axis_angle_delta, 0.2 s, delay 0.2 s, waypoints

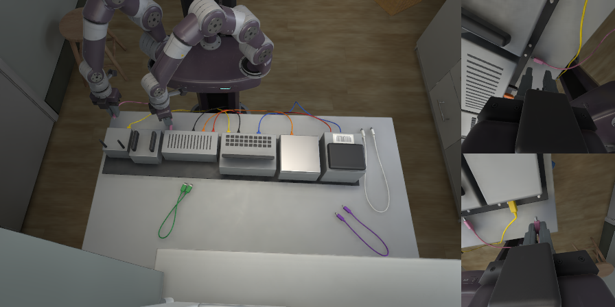R 282 -363 88, 11 0 -99, -2 -100 0, 10. L 304 -149 85, -1 0 -100, -95 -30 1, 25. Base. Camera 914 141 1139, -41 -3 -91, -4 100 -2

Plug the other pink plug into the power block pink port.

right position: 0.0 0.0 0.0; gripper: 0.6
left position: -0.2 -0.1 -1.0; rotation: 0.01 0.00 1.00 17.3
base: 0.0 0.0 0.0
